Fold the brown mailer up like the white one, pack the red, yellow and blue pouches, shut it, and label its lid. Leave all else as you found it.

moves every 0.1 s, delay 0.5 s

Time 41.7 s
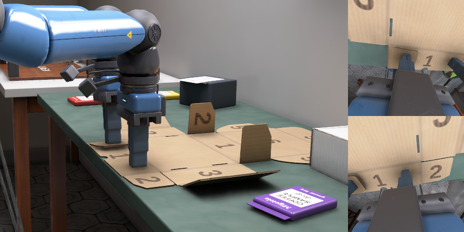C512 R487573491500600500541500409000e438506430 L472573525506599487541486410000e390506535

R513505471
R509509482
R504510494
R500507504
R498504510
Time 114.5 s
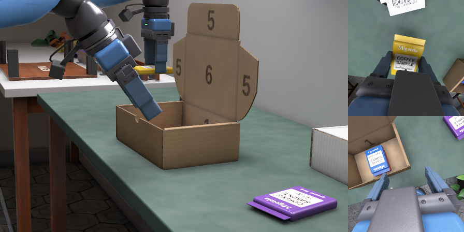C512 R491548488554582517527502404094e394503435 L487548615500600500539500408068e422500575

hold
hold
hold
hold
hold
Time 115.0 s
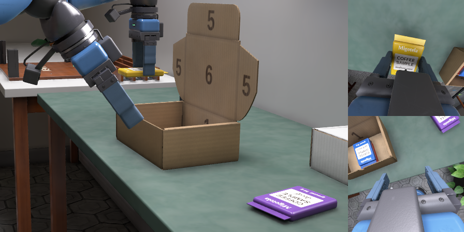C512 R485548475555582517527502404094e388502420 L481547602500600501539501408068e415500560

hold
hold
hold
hold
R504499501500493500460 L497500487
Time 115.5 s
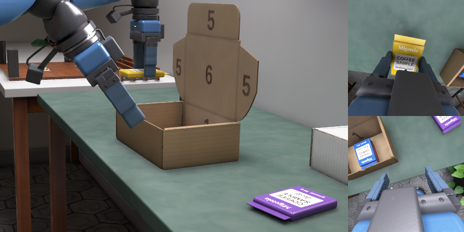C512 R486548476554582517527501404094e388503421 L482548604500600500539500408068e415500560

R510497501500485500460 L493500472500499500500
R516495501500482500460 L490500459
R520494503499482500500 L489500451500499500500
R522493504499483501460 L490501448
R522493505499483501466 L494501449499499500500
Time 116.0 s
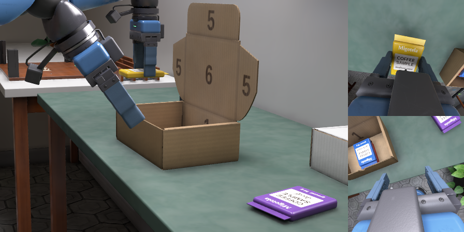C512 R486548476554582517529501404094e388503421 L482548603500600500539500408068e415500560

R522494504499482500500 L504501450499498500500
R522493504500482500500 L514501450
R523493504500482500500 L521501451
R523494504499483500500 L524501453499499500500
R522494504499483501500 L526500453
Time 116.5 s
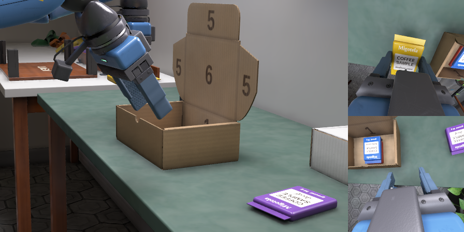C512 R496545478545583533558501419057e394505429 L477548578500600501541501409068e405504550

R522493504499482501500 L525500453499499500500
R522493504500482500500 L525500453
R522493504500483500500 L525502454500499499500
R522493504499483500500 L522511458
R522493503499483500500 L518521465
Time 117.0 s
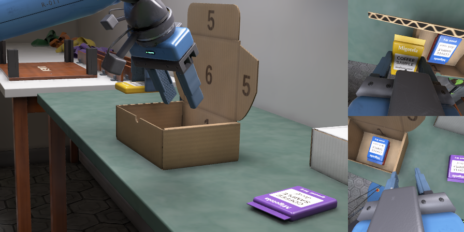C512 R508542481531583546582501443045e411507436 L487549552500600500543500410068e408504544

R522493504499483501500 L511528480499500500500
R522493504499483501500 L504530494
R522493505500482500500 L500525500
R522493504500482500500 L500515501500500499522
R522493504499483500500 L500507501
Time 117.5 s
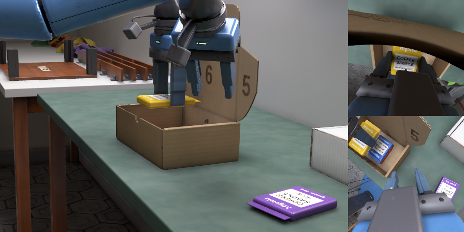C512 R520538483514584553596501474045e432504440 L501553527500600501545501410068e420500537

R521493503499483500500 L499501500500500500500
R520494503499483500500
R517495503499483500500 L500499501
R512496503500483500500 L500494501
R508497502500484500500 L500487500
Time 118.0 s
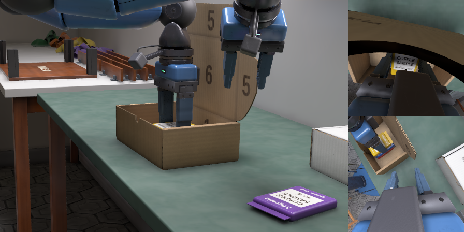C512 R534534486493584553599502511045e459492443 L503565524500600500545500410071e424498536

R504498501499490500500 L500479500
L499474501500501500497
R499500500500500500500 L496473505498506496500
L494475510497511493500
R499499500 L491481517497514492500
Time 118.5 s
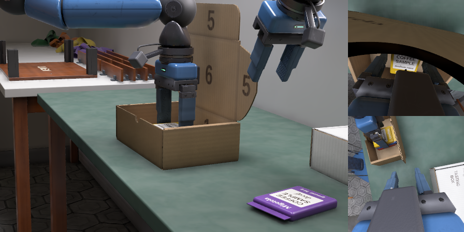C512 R542532488477585548592502540045e475479446 L503564524500600500545500411090e424498536

L488487522497515491497
L486493525496515491500
L486497526496514491497
L487498526497514491500
L487497525497514491497
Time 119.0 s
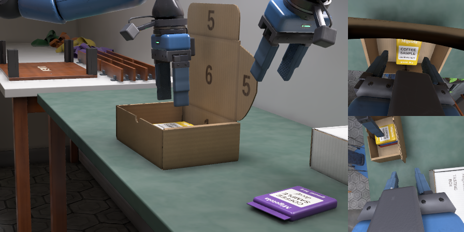C512 R542532488474585546589503545045e479475448 L500549529509600496531493405087e416501538

L487497525497514491500
L486497526497515491497
L486497526497515491500
L487497526497514491497
L487497525497514492500
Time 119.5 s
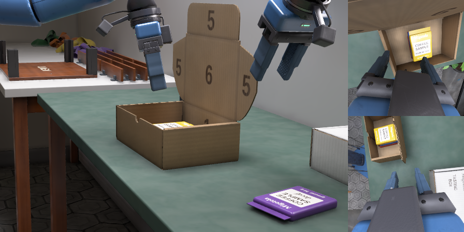C512 R542532488474585546589503545045e479475448 L493547542524596485502484401078e400506543

L487497525497515492497
L486497526497515491500
L487497526496514491497
L493496526496514491500
L500495526497515491497
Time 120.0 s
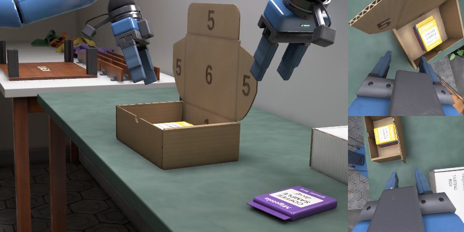C512 R542532488474585546589503545045e479475448 L486545555533590473475481405072e393506543

L511493520497515492500
L521492514497514492497
L526492509497514491500
L527493506497514491497
L525493504497514491500
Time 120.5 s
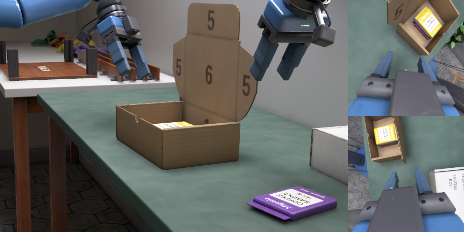C512 R542532488474585546589503545045e479475448 L480543569539581457446482418063e393506546

L521494504497514491497
L515496503496514491500
L510497502497513492497
L505498501498508495500
L501498500499503498497
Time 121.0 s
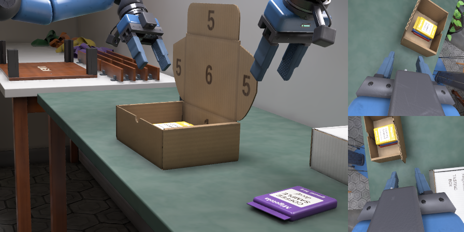C512 R542532488474585546589503545045e479475448 L493539576537571440421490439057e409501560

hold
L499499500501499500497
hold
L500500500500500500500
hold
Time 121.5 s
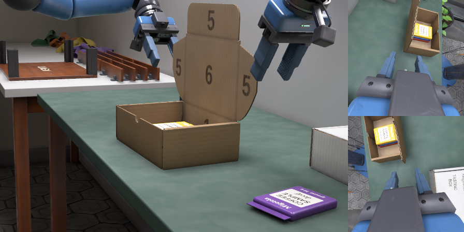C512 R542532488474585546589503545045e479475448 L498538577532564430411497455048e417497567

hold
R495500510 L504501490
R490501520500500499482 L509502480501500499481
R486503527501500499500 L512503473
R486503529 L512504472501500499500
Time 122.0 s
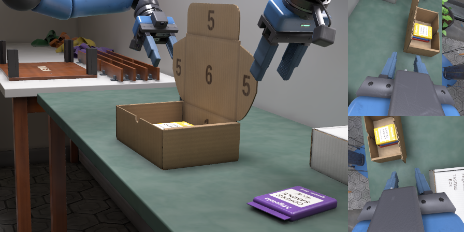C512 R542532488474585546589503545045e479475448 L498538577533564431411497455045e417497567

R489504523 L510503478
R493503515 L507502486
R496501507 L503501493
hold
hold
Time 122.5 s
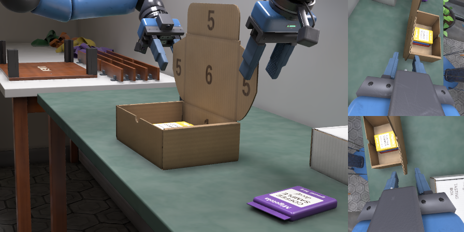C512 R537533497475585547589502545045e475478451 L502539568533565431411498455031e417498564

R500500499500500499480 L500500500500500500480
hold
R500500500500500500500
hold
hold
hold
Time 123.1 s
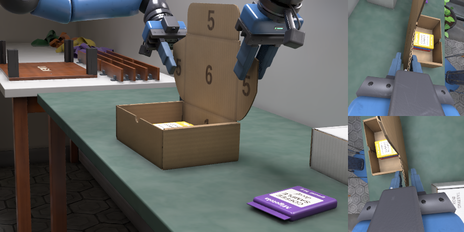C512 R535534503475585547589501545027e472480454 L505540563534565432411499455026e417499561

L500500500500500500497
hold
R499499500500501500497
R498499500500505500500 L499499499500495500500
R498499499500510500500 L498499499500490500500
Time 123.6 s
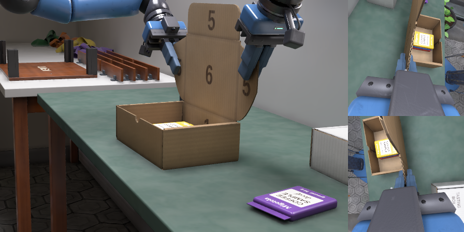C512 R535534503476585547589501545007e472480454 L505540563533565432411499455006e417499561

R496499499500514500500 L496500498500485500500
R495499498500518500500 L495500497500482500500
R494499498500519500500 L495500496500481500500
R495499499500519500500 L496500497500481500500
R495500500500520500500 L497500497500481500500
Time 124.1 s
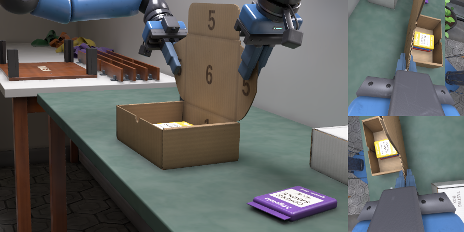C512 R535534503477585548591501542007e471482453 L505540563535565433412499453006e416499560

R495500500500520500500 L497500497500481500500
R495500501500519500500 L497500496500480500500
R495499501500519500500 L498500496500480500500
R495499501500519500500 L498500496500481500500
R495500502500519500500 L498500496500481500500
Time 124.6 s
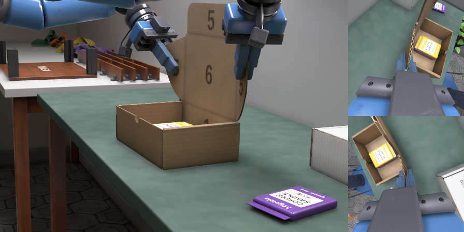C512 R532534502496585552600501507007e457493449 L503540561557565450434499425006e399505549

R495500502500520500500 L498500495500481500500
R495500502500520500500 L499501495500481501500
R496500503500519500500 L499501495500481501500
R496499504500519500500 L499501496500481500500
R496500503500519500500 L500501495500481500500
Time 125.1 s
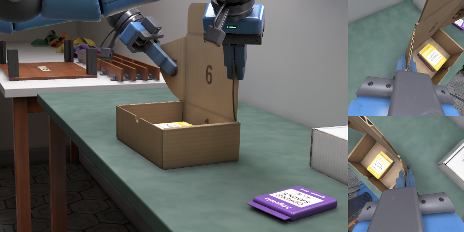C512 R530534502513585551596501474007e447498448 L502540560571565472463499407006e388507542

R496500503500519501500 L500501495500481501500
R497500504500519501500 L500501495500481501500
R497500504500519500500 L501501496500481501500
R497500504500519500500 L502501496500481501500
R497500504500518500500 L501501496500481500500
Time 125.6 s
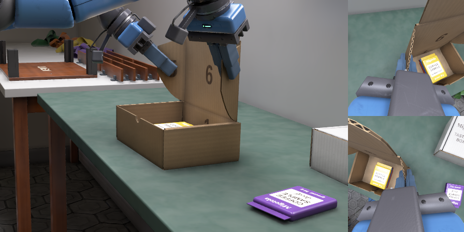C512 R527534503532585542580500440007e437502448 L501540557576565499500500400006e379506539

R496500503502516498500 L500502496501483498500
R494501501503513495500 L498503496502487495500
R491503498505508491500 L495504496504493491500
R489505496506503488500 L492505497505497488500
R488506495507500486500 L491506497506499487500
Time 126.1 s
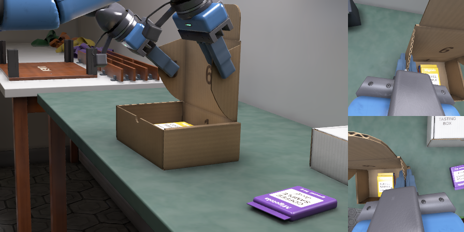C512 R525534505545585528553500415007e432503449 L501540555571565527536500407006e380507541

R489506495507500486500 L492506497507500486500
R489507495506500486500 L492507497506500486500
R490507495506500486500 L493508498506500487500
R491508496507500486500 L493508498507500487500
R492508497506500487500 L494508498506500487500
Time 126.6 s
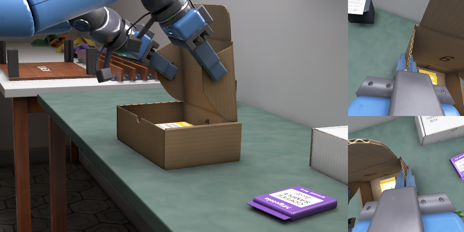C512 R522535505560576524535502406007e423505445 L500541552572553545554498416006e379506543

R494505498504499492500 L496505499503499492500
hold
R501499501500500500500
R501499501 L500501501
hold
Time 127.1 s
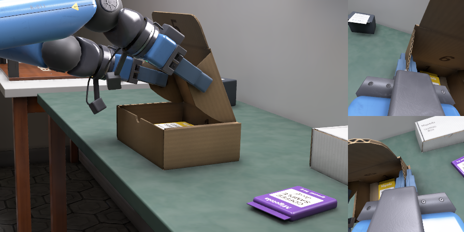C512 R516539502578554532535505407007e408507434 L496544550583525550552496415006e374506545

R500500500500500500518
hold
hold
hold
hold
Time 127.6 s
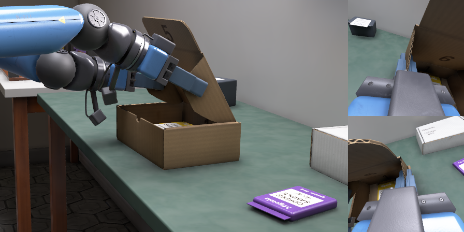C512 R515541502581547535536505407007e405506432 L495545550584518551552495415006e375506545

hold
R499499500
R495497498
R490494496
R485491495
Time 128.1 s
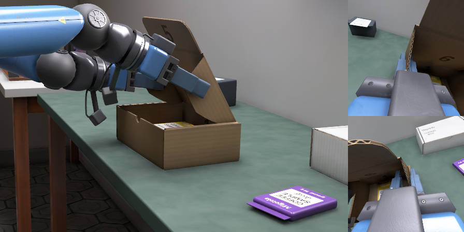C512 R515541502581547535537505407025e405506432 L495545550584517551552495415006e375506545

R483489494499499500500
R482487494495495500500
R483485495490490500500
R484484496488488500500
R486483497488488500500
R488481499487487500500
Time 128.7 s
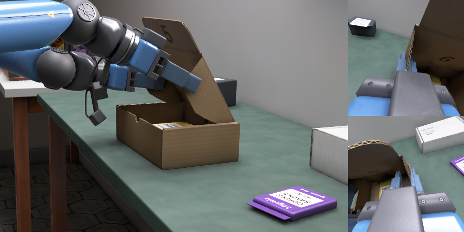C512 R510538500581547535537505407025e402506429 L495545550584518551552495415006e375506545

R489480500487487501500
R490480502488487501500
R491479503488487500500
R493479505487488500500
R495479507487488500500
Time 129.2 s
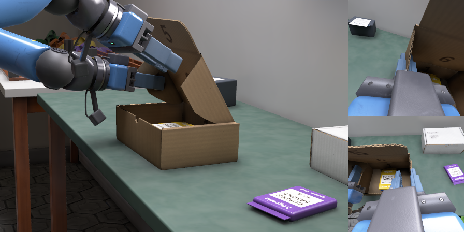C512 R501528497573555540556485419025e395505424 L495545550584518551552494415006e375506545

R496479509488487500500
R498479511488487500530
R499480512487488500500
R500481512487488501500
R503482513488487501500
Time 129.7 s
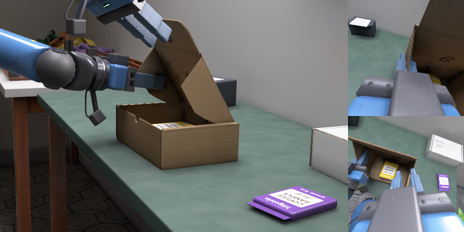C512 R496517498564564542572470437025e398505427 L495545550584518551552494415006e375506545

R506485516488487500500
R510490517487487500500
R513493517487488501500
R515496517488488501500
R516498517488487500500
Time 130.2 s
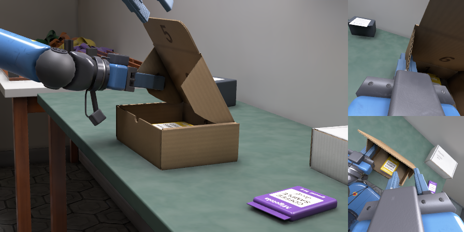C512 R495505505553575540585457469054e414507439 L495545550584518551552494415006e375506545

R516501516488487500500
R516504515488488500500
R514508513488488500500
R511512510488488500500
R507513506488487500500
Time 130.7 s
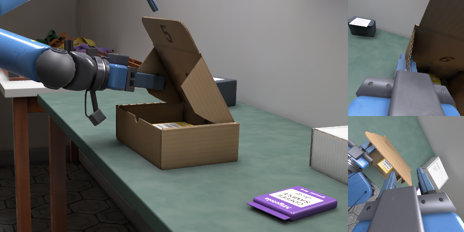C512 R501502514544583534589454498055e427504451 L495545550584518551552494415006e375506545

R502512502488488500500
R492514497492493502500
R482518492496498503500
R482521491498500504500
R486524493498500504500
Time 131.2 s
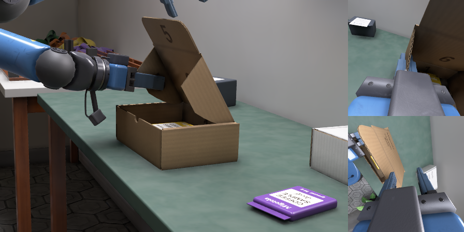C512 R509507521537590522584457533055e438498463 L495545550584518551552495415006e375506545

R493528496499500503500
R499530499
R502528500
R503525501
R501520500
